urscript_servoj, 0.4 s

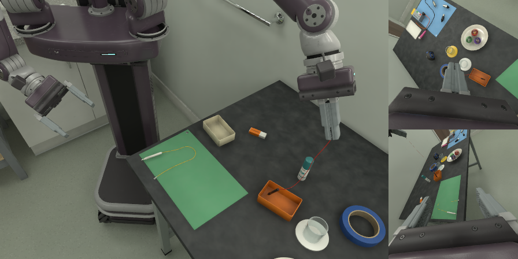R joints -11 3 69 97 -58 -60 -145, 398 42 248, 39 82 -42, 74 -55 -39, 94. L joints 49 52 -11 72 26 35 89, 526 637 371, 55 25 -80, -28 -84 -46, 1. Torso joints 829. Camera 938 386 806, -68 -4 -73, -6 100 0
servoj([-0.1842, 0.0587, 1.2109, 1.6941, -1.0177, -1.0423, -2.5383]) # right
rq_move(0) # right
servoj([0.8525, 0.9101, -0.1923, 1.2517, 0.4480, 0.6145, 1.5565]) # left
rq_move(252) # left
set_torso([0.829])

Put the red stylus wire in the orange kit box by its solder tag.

servoj([-0.1853, 0.0599, 1.2102, 1.6929, -1.0175, -1.0415, -2.5375]) # right
servoj([0.8535, 0.8881, -0.1534, 1.3306, 0.5222, 0.5253, 1.4693]) # left
rq_move(255) # left
